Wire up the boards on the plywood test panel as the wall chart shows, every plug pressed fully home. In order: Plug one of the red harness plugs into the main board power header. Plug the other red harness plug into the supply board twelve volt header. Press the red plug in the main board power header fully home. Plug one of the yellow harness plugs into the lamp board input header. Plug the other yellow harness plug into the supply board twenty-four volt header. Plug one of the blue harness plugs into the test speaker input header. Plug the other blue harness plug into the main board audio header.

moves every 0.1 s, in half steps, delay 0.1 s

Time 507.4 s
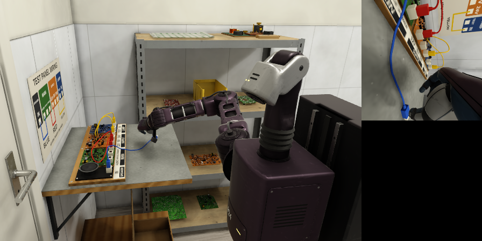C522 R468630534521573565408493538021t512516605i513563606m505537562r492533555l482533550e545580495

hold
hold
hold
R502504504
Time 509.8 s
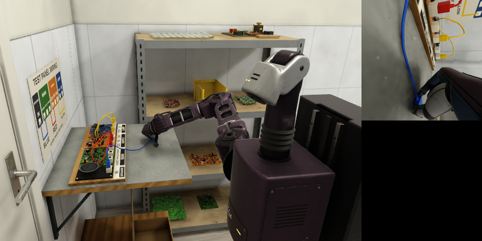C522 R471640544524573564409494542008t510523605i513550607m505537562r492533555l482533550e542581495

Rt503511497i502489496m500500498r500501498l500500499
Rt503515496i502486494m500500497r500500497l501500498
Rt503515496
Rt503516496i502486495m500500497r500500498l501500498
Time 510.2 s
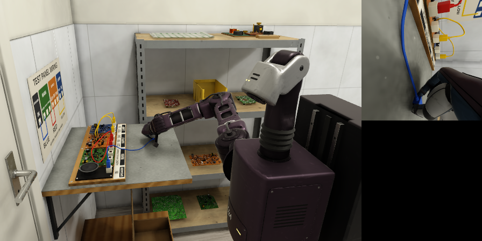C522 R471640544524573564409494542007t510524605i513548606m505537560r492534553l482533549e542581495

Rr500500498l500500498
hold
Rm500500497r500500498l500500498
hold
Rr500500498l500501498
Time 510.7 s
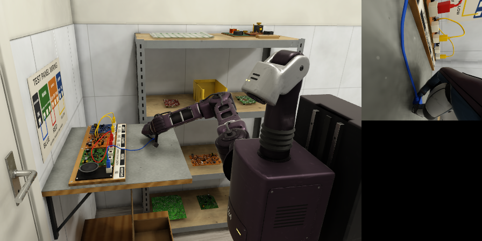C522 R471640544524573564409494542006t510524605i513548606m505537557r492534551l482533546e542581495

Rm500500498r500500498
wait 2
R498482496t503514496i502488495m500501498r500501499l500501499
R498460494499500503500t504512497i502489496
R496434491492506512500t503508498i501493498m500500499
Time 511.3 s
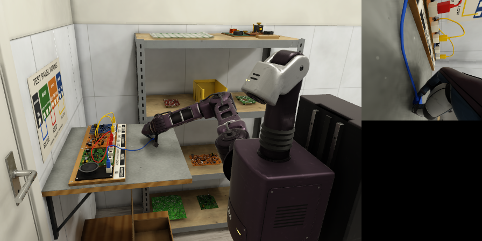C522 R471639544524573564409494542007t511524605i513548606m505537554r492534548l482534544e543581495

R491420484484512524500m500499501r499501500l500500501e525498498
R482422466477518533500t501509498m500499502r499501501
R470434448471522540500i501491497m500499502
R463458435468524543500m500500502r500500501
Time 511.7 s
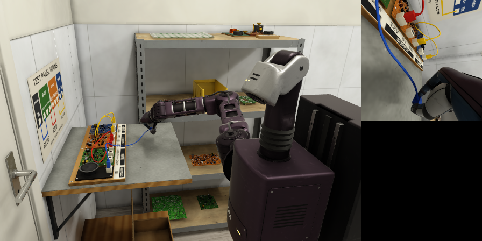C522 R469625540517582555414485549007t512524605i513549606m505537554r491535548l482534544e547580494

R459476432466524544500t501510497i502489496m500500501
R461488432468526543500t501509498i502491497
R462490433468526543500
R465492435469524545500
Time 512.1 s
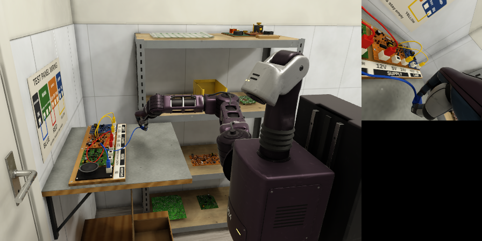C522 R460619527497594533431475568007t511524605i513548606m505537555r492535549l482534545e546582495

R465492435467524546500i501492498
R465494435466524544500t501510497
R465496435468524543500t501509498
R463494431468524543500
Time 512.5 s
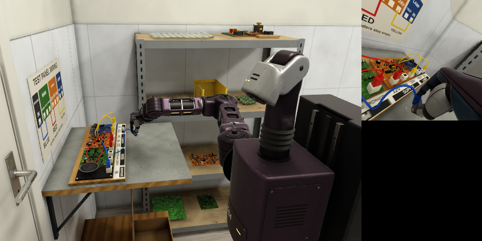C522 R452618513471595514453474584007t511524605i514549606m505537555r492535549l482534545e544584495

R462494429468524543500r500500501
R458494424466524544500m500500501l501500501
R457498421466524544500
R457508422471522540500
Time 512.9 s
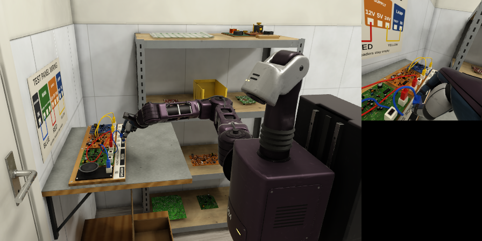C522 R444616499445583500475483595007t511524605i514549606m505537556r492535550l482534545e540586495

R464518433476518531500
R477530455486510519500
R489534479493504509500
R497524493
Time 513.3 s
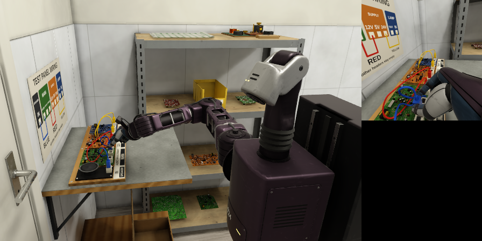C522 R436619485427569496490495599007t511524605i514549606m505537556r492535550l482534545e531587494

hold
hold
R501500497
hold
R502502499500504500500
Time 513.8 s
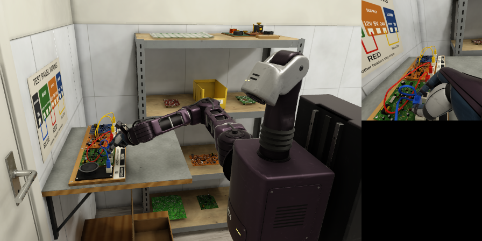C522 R436622485426568495490496599007t511524605i514549606m505537556r492535550l482534545e530587494

R502504499499506498500
R502504499499506498500t503508498
R501502497
hold
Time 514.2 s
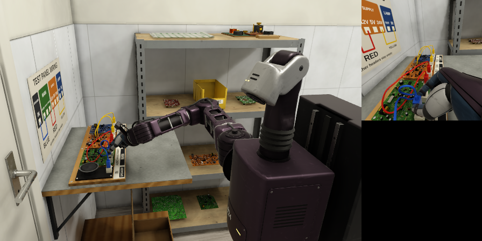C522 R436623485427568497493497600007t511524605i514549606m505537556r492535550l482534545e529588494

hold
hold
R501500497506498500500
R501500497511496500500
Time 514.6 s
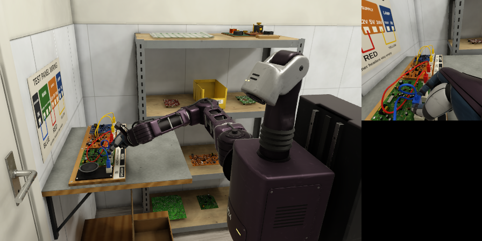C522 R436623485427568497493497600007t512524605i514549606m505537556r492535550l482534545e528588494

R501504497
R499506498
R499506498
R499504498
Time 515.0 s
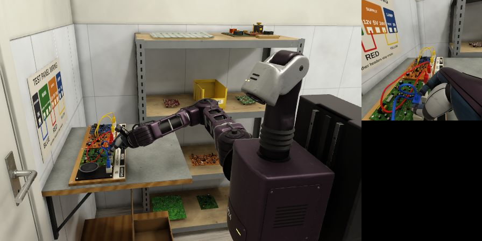C522 R436624485427568499492492599007t512524605i514549606m505537556r492535550l482534545e528588494

R501504497
R501506497502500499500
hold
Rt500509498i501490496
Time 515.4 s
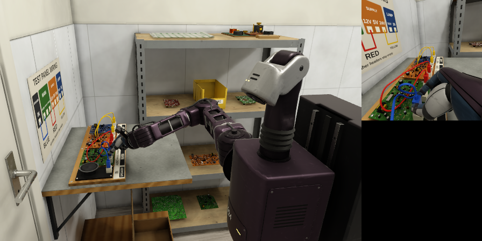C522 R436625485427568500492492599007t513524605i514549606m505537556r492535550l482534545e528588494

Rt500510498i501489496m500500499r500500499l500500499
Rt499511497i501488495
Rt500513497i502487496m500500498r500501498l500500498
Rt502524491i504477489m500500499l500500499
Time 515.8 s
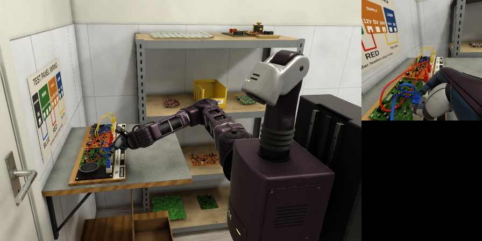C522 R436625485427568500492491599007t512524605i513548606m505537556r492535549l482534545e528588494

Rt505538481i508465477
R499504498t507546471i510458465m500500499
R499506498503500501500t507546470r500500499
R499506498m500501498l500501499
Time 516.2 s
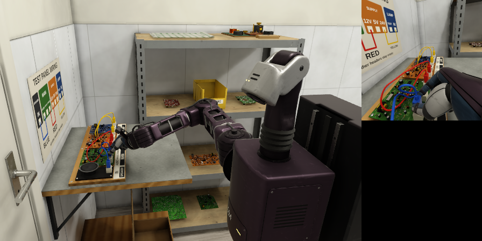C522 R436625485427568500492491599005t512526604i514548606m505537554r492536548l482534544e528588494

R499506498502500499500t507543472i511456463
Rt506539475i512453461
Rt505535478i513449459
Rt504532480
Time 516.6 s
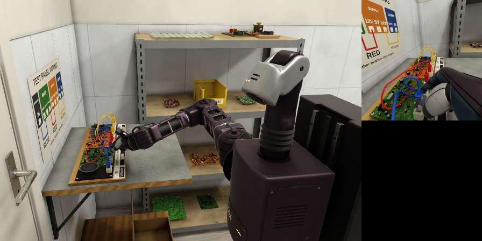C522 R436626484427568500491490599001t514534602i512556606m505538553r492536547l482535543e528588494

hold
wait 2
Rt502531480i513447458
hold
hold
